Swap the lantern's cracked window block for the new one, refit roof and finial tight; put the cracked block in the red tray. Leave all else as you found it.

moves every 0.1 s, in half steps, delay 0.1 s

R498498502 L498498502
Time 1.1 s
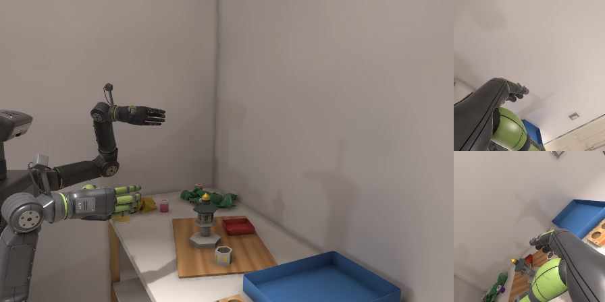C510 R433567467511510599599500489096t515488623i521606624m504606625r487607622l472604602e381636423 L428527583566501425425497434096t515512623i521394624m504394625r487393622l472396602e368592639

E499510
E496533
E492559
E490571
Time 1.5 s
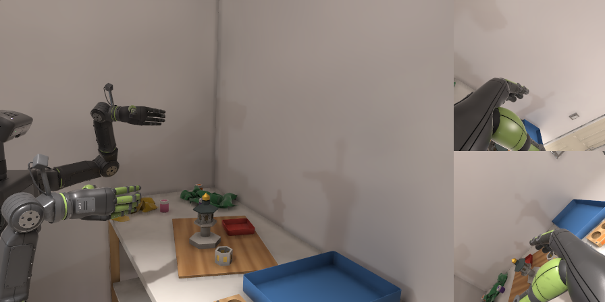C510 R433567467511510599599500489096t515488623i521606624m504606625r487607622l472604602e381636423 L428527583566501425425497434096t515512623i521394624m504394625r487393622l472396602e368592639

E492562
hold
hold
hold
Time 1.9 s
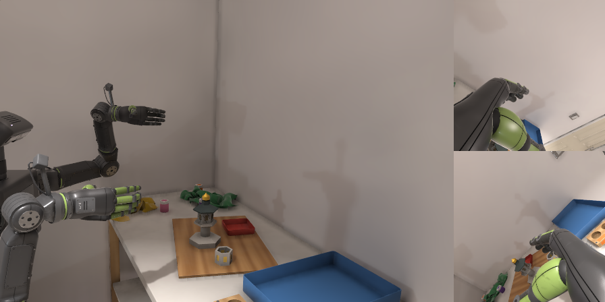C510 R433567467511510599599500489096t515488623i521606624m504606625r487607622l472604602e381636423 L428527583566501425425497434096t515512623i521394624m504394625r487393622l472396602e368592639

hold
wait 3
R498494500 L498496500
R498486500e500490500 L498488500e500490500
R498476500e500478500 L498476502e500478500
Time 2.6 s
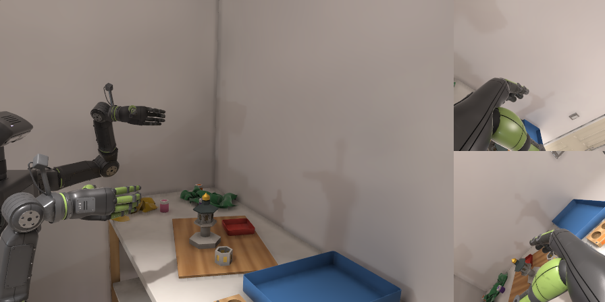C510 R433567467511510599599500489096t515488623i521606624m504606625r487607622l472604602e381636423 L428527583566501425425497434096t515512623i521394624m504394625r487393622l472396602e368592639

R498464502e500466500 L496464501e500466500
R498454502e502456498 L496454501e500456498
R496448499e502452498 L498448502e502454498
R496448499e502452498 L498448500e503452496
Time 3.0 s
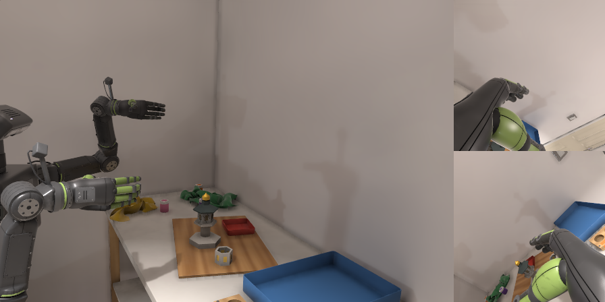C510 R433559467511510599599500489096t515488623i521606624m504606625r487607622l472604602e381629423 L428519583566501425425497434096t515512623i521394624m504394625r487393622l472396602e368585639

R498454502e500456498 L498454500e500456498
R498460502e498462500 L496460501e500462502
R498460502e498462502 L495460503e498462502
R498454502e500456500 L496454501e500456500
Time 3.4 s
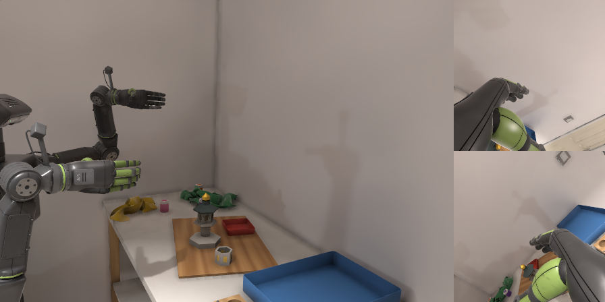C510 R433550467511510599599500489096t515488623i521606624m504606625r487607622l472604602e381619422 L429510583566501425425497434096t515512623i521394624m504394625r487393622l472396602e368575639

R498454502e500456500 L498454502e500456500
R496454499e500458500 L498456500e500458500
R496458499e500460500 L496458501e500460502
R498460502e500462502 L496460501e500462500
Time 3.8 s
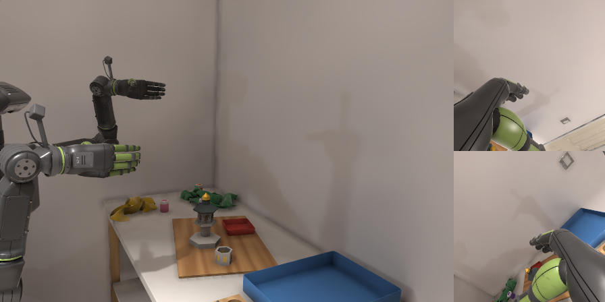C510 R433540467511510599599500489096t515488623i521606624m504606625r487607622l472604602e381609422 L428500583566501425425497434096t515512623i521394624m504394625r487393622l472396602e368566639

R498456502e500458500 L498456502e500458500
R498456502e500458500 L498456500e500458500
R498456500e500458500 L498456502e500460500
R498462500e498464502 L496462501e498464502
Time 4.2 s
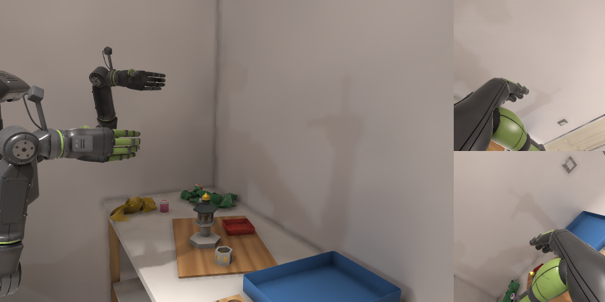C510 R433531467511510599599500489096t515488623i521606624m504606625r487607622l472604602e381601422 L429491583566501425425497434096t515512623i521394624m504394625r487393622l472396602e368557639

R496472501e495474505 L496474501e497472506
R496486501 L498486502e497486504
L498494502
hold
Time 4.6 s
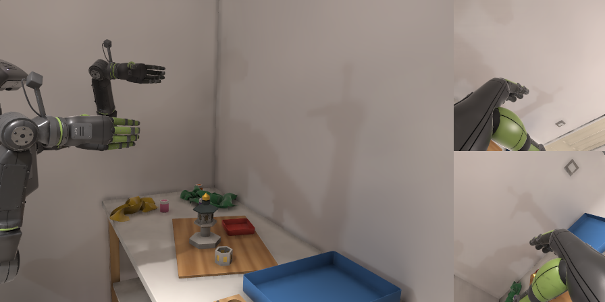C510 R433526467511510599599500489096t515488623i521606624m504606625r487607622l472604602e381595423 L428485583566501425425497434096t515512623i521394624m504394625r487393622l472396602e368551640

L496496499
hold
R498496502
B504499500
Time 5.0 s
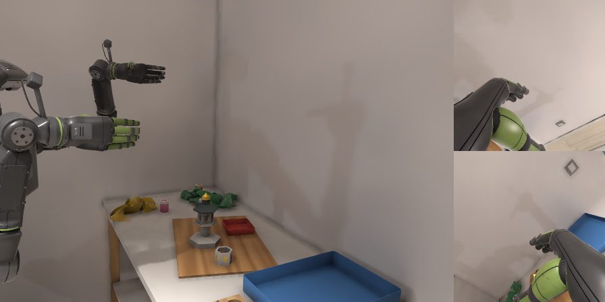C510 R433526467511510599599500489096t515488623i521606624m504606625r487607622l472604602e381595423 L428486583566501425425497434096t515512623i521394624m504394625r487393622l472396602e368551640

B513497500
B525495500
B536493500
B544491500
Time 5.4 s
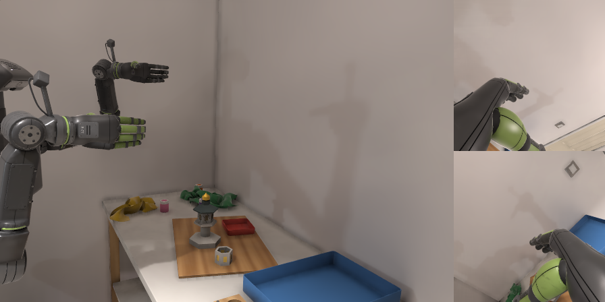C510 R439525467511510599599500489096t515488623i521606624m504606625r487607622l472604602e386595423 L434485583566501425425497434096t515512623i521394624m504394625r487393622l472396602e373551639

B550490500
B554490500
B553490500
B550490500
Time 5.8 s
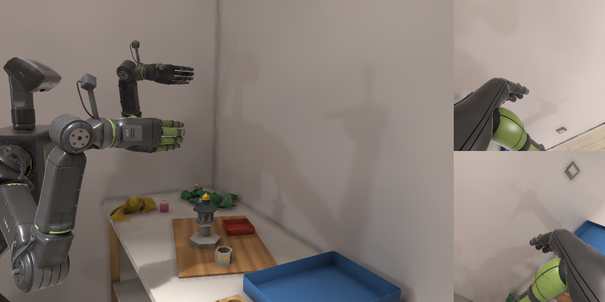C510 R464526466511510599599500489096t515488623i521606624m504606625r487607622l472604602e408595422 L459486581566501425425496434096t515512623i521394624m504394625r487393622l472396602e395551638

B545491500
B537492500
B527494500
B516497500
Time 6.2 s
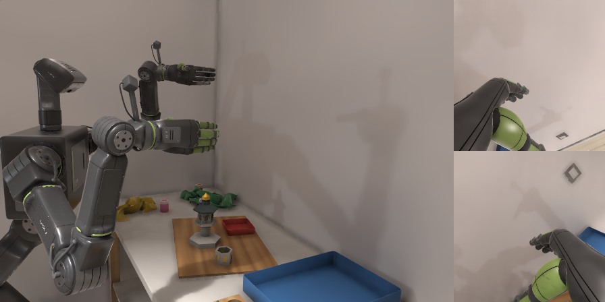C510 R483526465511510599599501489096t515488623i521606624m504606625r487607622l472604602e427595420 L478486580566501425425496434096t515512623i521394624m504394625r487393622l472396602e414551637

hold
hold
hold
hold
